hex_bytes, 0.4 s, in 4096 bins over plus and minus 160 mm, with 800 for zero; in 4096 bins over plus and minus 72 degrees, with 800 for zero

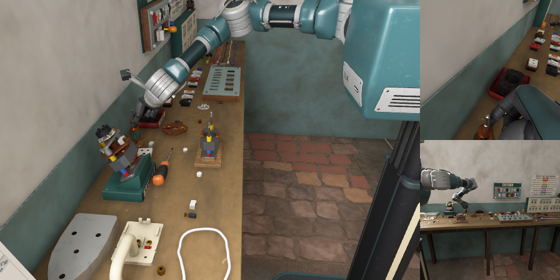R -247 478 926, -50 87 -3, -5 0 100, 6, tips 15 32 124, 15 63 125, 6 44 65, -10 40 58, -21 40 52. Base. Camera 1375, 0 51 86, 100 0 0

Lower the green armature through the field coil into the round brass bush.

6C775B4877E17FE83AFFF80080080080080080080180D7FA7F48167F8800800800800800800
